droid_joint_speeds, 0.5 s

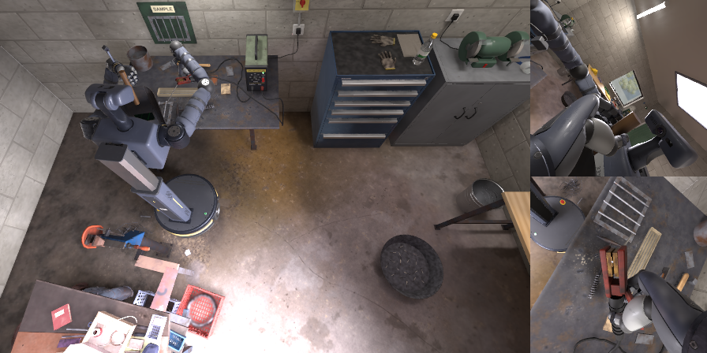R joints 94 19 -81 66 87 -103 -41, 593 -147 1046, -2 -64 -76, 3 76 -64, 23, tips 15 27 124, 21 66 126, 4 65 126, -12 59 121, -27 61 109. L joints 53 25 -21 115 145 -68 64, 293 57 1324, -93 -29 24, -30 95 0, 21, tips 15 -28 124, 21 -65 125, 4 -64 125, -13 -64 122, -27 -61 109. Torso joints 680. Base. Camera -596 -772 2280, 41 6 -91, 12 -99 -1

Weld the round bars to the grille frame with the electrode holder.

[-0.02, -0.02, 0.00, -0.02, -0.01, 0.02, 0.00, 0.92, 0.000, 0.000, 0.000, 0.000, 0.000, 0.000, 0.000, 0.000, 0.000, 0.000, 0.000, 0.000, 0.000, 0.000, 0.000, 0.00, 0.00, 0.00, 0.00, 0.00, 0.00, 0.00, 0.93, 0.000, 0.000, 0.000, 0.000, 0.000, 0.000, 0.000, 0.000, 0.000, 0.000, 0.000, 0.000, 0.000, 0.000, 0.000, 0.000, 0.000, 0.000, 0.000]
